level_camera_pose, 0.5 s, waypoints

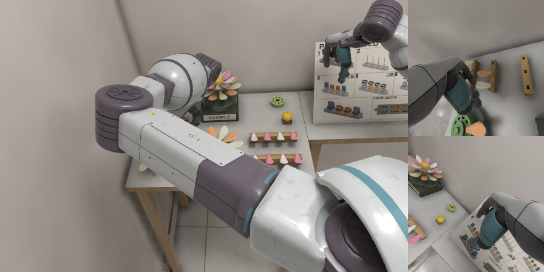R 357 680 901, 0 100 0, -25 0 97, 46, tips 22 12 153, 22 103 155, 8 54 93. L -156 836 823, 8 100 -4, 87 -5 49, 6, tips 24 -39 133, 26 -77 136, 9 -54 93. Base. Camera 928, -8 72 69, 99 11 0
R589670475500600500475500597046t500500500i500500500m500500500 L461709456508600496587495549006t500500500i500500500m500500500 B500500500

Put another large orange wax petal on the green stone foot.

L442717460501600505600499498006i499500500
